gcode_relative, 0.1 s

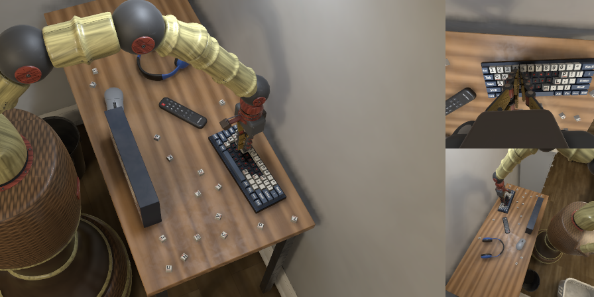R 703 115 56, 0 0 -100, 38 -93 0, 3. Base. Camera 456 -691 1401, 11 51 -85, 99 -13 5

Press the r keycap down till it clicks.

G91 G1 X0.0 Y0.0 Z0.0 A0.0 B0.0 C0.0 S0.0
